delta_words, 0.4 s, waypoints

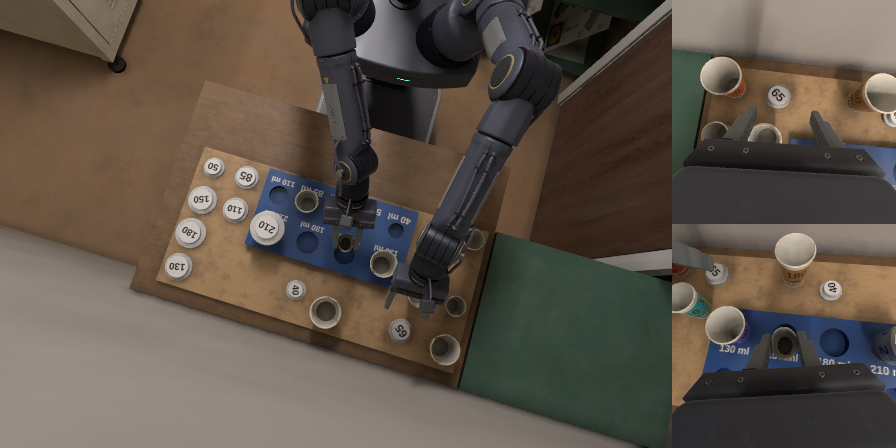R 26 1025 114, -7 79 -61, -99 -1 10, 37. L 162 1010 -33, -15 83 -54, -96 0 27, 77. Base. Camera 1119, 0 99 15, 100 0 0

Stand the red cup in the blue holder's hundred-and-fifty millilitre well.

R right 93 down 5 away 27 ccw 3 close 2 L right 64 down 3 near 70 tipnear 4 ccw 4 tipleft 1 B500500500
